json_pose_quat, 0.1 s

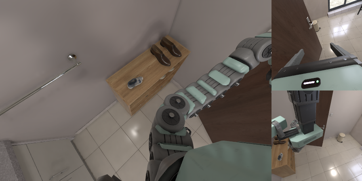R -267 -542 1201, -74 11 -66, 23 97 -9, 110. Base. Head -59 69. Camera 249 -48 1658, 19 -31 -93, -86 -52 0
{"arm": {"position": [-0.267, -0.542, 1.201], "rotation": [0.412, -0.126, -0.902, -0.006], "gripper": 0.110}, "base": [0.000, 0.000, 0.000], "head": [-1.026, 1.200]}

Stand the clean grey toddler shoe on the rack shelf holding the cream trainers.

{"arm": {"position": [-0.243, -0.557, 1.188], "rotation": [0.427, -0.114, -0.897, -0.015]}, "head": [-1.029, 1.200]}
